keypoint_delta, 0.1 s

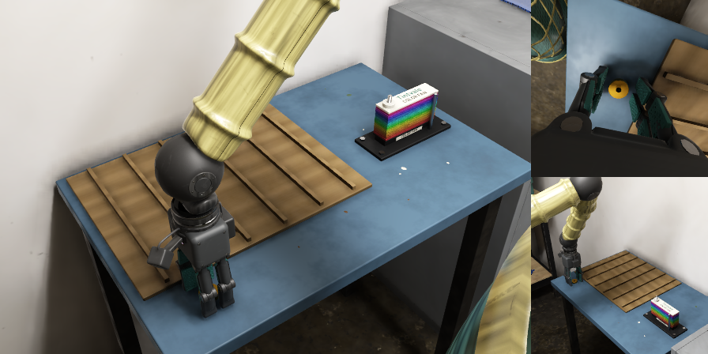R -112 700 587, 0 100 -1, -55 1 84, 49. Base. Camera 1500, -2 64 77, 100 3 0

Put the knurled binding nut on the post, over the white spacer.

R501500499486501521512500481 B500500500
